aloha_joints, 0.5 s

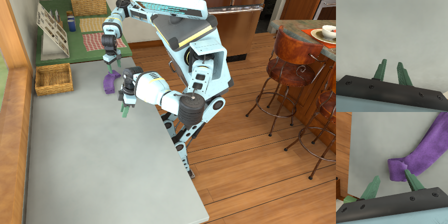R joints 123 55 -114 120 -92 80 -62, 402 -278 852, -12 -9 -99, 81 57 -14, 68. L joints 113 62 -86 127 76 -85 64, 453 266 940, 26 -1 -97, 3 100 0, 30. Torso joints 409. Base. Camera 596 1180 1741, -28 -70 -65, -94 33 5
[1.967, 1.089, -1.497, 2.225, 1.326, -1.486, 1.113, 0.27, 2.147, 0.968, -1.983, 2.093, -1.607, 1.393, -1.076, 0.62, 0.409, 0.000, 0.000, 0.000]

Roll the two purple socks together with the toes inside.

[1.967, 1.089, -1.497, 2.225, 1.326, -1.486, 1.113, 0.27, 2.079, 1.082, -1.989, 2.183, -1.812, 1.201, -1.045, 0.62, 0.409, 0.000, 0.000, 0.000]
